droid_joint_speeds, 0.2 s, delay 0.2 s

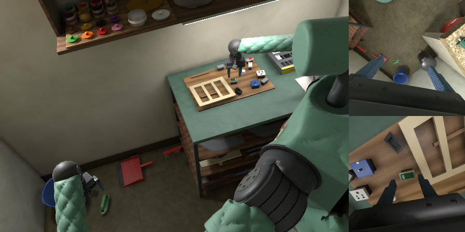R joints 27 67 -44 95 67 -78 69, 676 -586 907, 1 0 -100, 73 68 0, 55. L joints 28 68 -30 113 72 -97 32, 648 499 1094, 0 0 -100, 0 100 0, 110. Torso joints 885. Base. Camera 16 539 2076, 49 -43 -76, -76 -64 -12

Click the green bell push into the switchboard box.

[-0.02, -0.07, -0.02, -0.11, -0.05, 0.05, -0.02, 0.50, 0.00, 0.00, 0.00, 0.00, 0.00, 0.00, 0.00, 0.00, 0.000, 0.000, 0.000, 0.00]
